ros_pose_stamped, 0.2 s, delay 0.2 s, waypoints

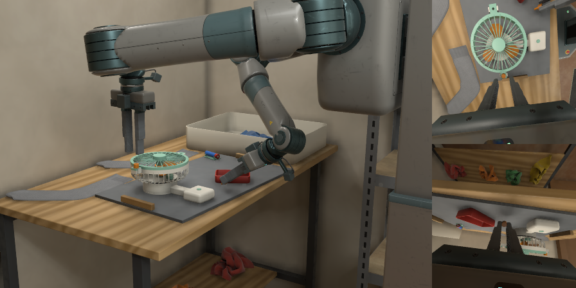R 476 -58 47, 81 -6 -58, 7 100 0, 13. L 654 150 158, 0 0 -100, -100 5 0, 32. Base. Camera -400 1298 569, 54 -80 -25, -83 -56 0
right_pose: {position: {x: 0.4761, y: -0.0575, z: 0.0474}, orientation: {x: 0.031, y: 0.889, z: -0.017, w: 0.456}}
right_gripper: {position: 0.0134}
left_pose: {position: {x: 0.6539, y: 0.1496, z: 0.1582}, orientation: {x: -0.688, y: 0.726, z: 0.002, w: 0.001}}
left_gripper: {position: 0.0318}
base: {forward: 0.0000, left: 0.0000, turn_left: 0.000}

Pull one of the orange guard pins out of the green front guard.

right_pose: {position: {x: 0.4767, y: -0.0566, z: 0.0330}, orientation: {x: 0.025, y: 0.887, z: -0.013, w: 0.461}}
right_gripper: {position: 0.0000}
left_pose: {position: {x: 0.6541, y: 0.1503, z: 0.1590}, orientation: {x: -0.687, y: 0.726, z: 0.002, w: 0.004}}
base: {forward: -0.0006, left: -0.0009, turn_left: 0.000}
